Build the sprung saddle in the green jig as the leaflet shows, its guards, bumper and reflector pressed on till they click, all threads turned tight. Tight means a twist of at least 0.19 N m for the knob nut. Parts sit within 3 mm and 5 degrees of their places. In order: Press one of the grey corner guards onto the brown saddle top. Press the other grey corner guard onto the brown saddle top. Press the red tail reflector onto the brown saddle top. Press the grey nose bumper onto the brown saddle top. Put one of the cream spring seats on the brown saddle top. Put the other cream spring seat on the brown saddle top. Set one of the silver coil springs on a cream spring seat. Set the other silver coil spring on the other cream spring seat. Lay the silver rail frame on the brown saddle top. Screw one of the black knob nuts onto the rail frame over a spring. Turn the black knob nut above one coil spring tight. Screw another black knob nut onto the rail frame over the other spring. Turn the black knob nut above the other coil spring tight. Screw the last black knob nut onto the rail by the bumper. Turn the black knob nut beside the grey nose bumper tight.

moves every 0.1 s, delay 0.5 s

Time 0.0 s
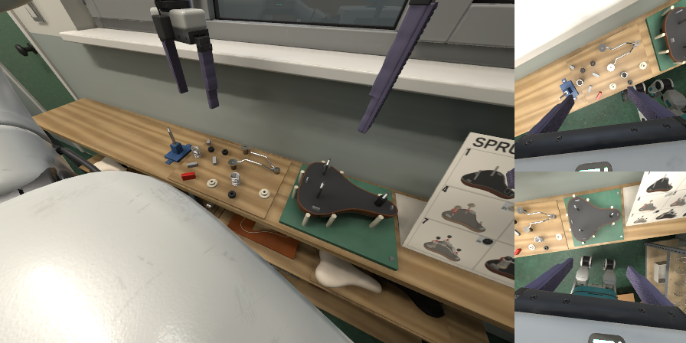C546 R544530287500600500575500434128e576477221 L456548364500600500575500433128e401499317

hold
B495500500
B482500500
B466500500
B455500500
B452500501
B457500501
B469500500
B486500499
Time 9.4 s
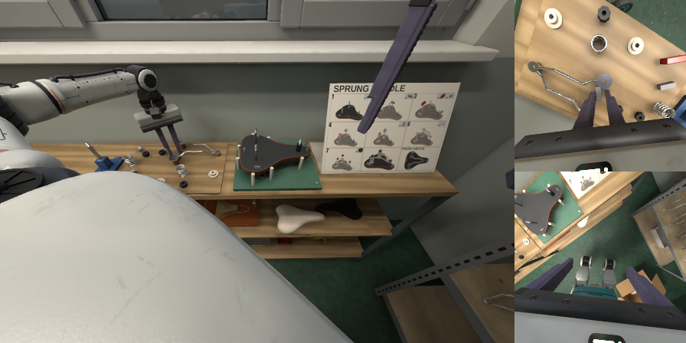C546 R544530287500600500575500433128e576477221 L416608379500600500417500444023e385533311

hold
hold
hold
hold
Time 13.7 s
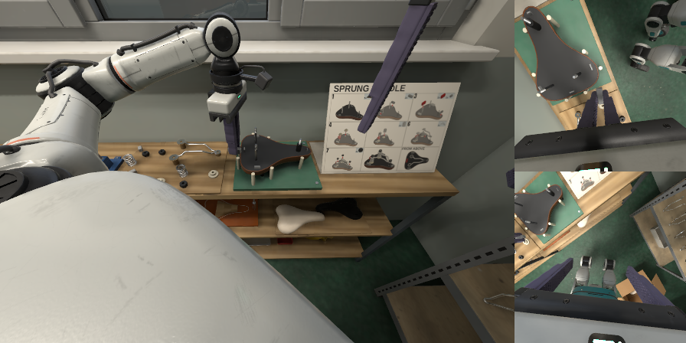C546 R544530287500600500575500433128e576477221 L489580348499600500487500401013e418533338

hold
hold
hold
hold
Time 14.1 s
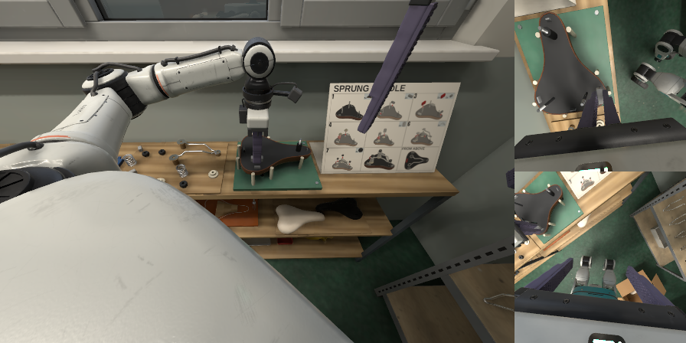C546 R544530287500600500575500433128e576477221 L496591348499600500502500400013e423537339

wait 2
L499502499500499500500
L499504499
L500507500
L500509500
L500510500
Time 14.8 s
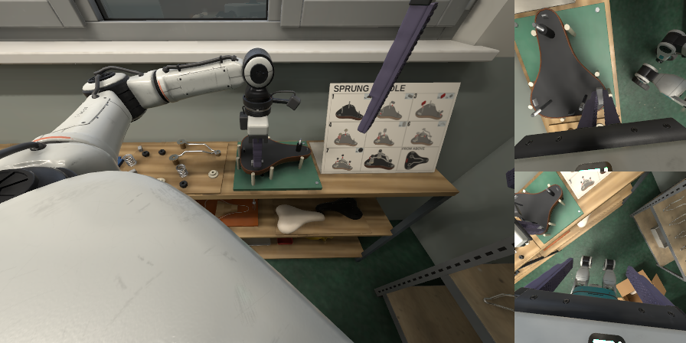C546 R544530287500600500575500433128e576477221 L496593348500600500501500400013e422537339

L500510500
L500511500
L500514500
hold
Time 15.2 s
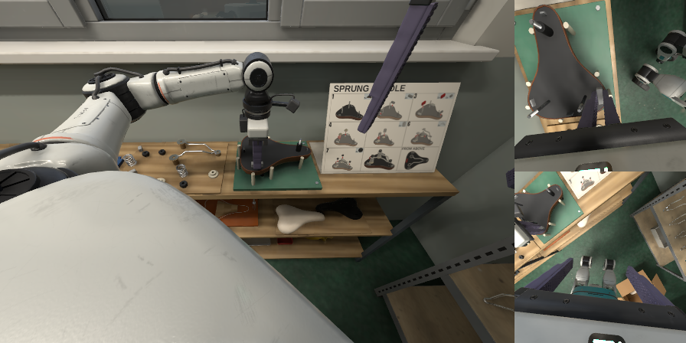C546 R544530287500600500575500433128e576477221 L496596348500600500502500400013e422538339

hold
L499508501
L499504501
L499499501
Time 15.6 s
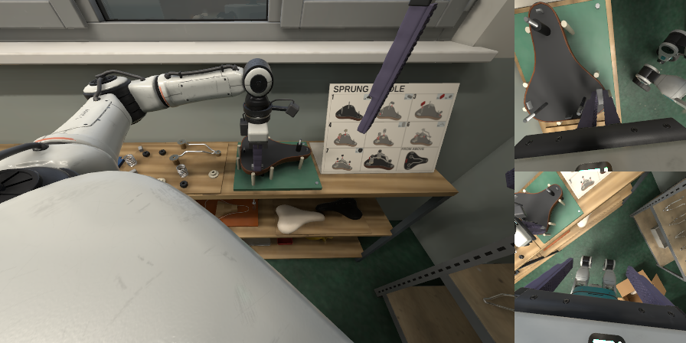C546 R544530288500600500575500433128e576477221 L496597349500600501502501400013e422539340

L500496500
L500495500
hold
hold
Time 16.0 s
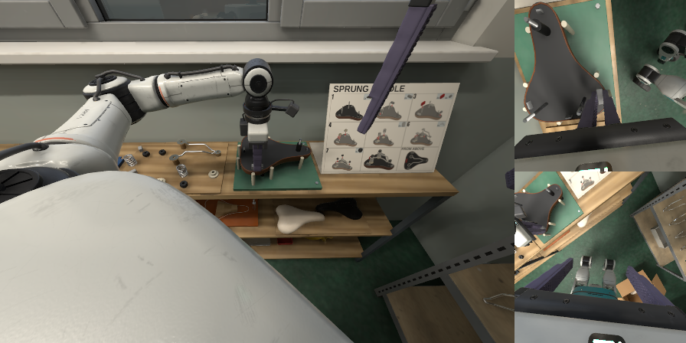C546 R544530287500600500575500433128e576477221 L496597348500600500502500400013e422539339

hold
L500500501
L500502500501499499511
hold
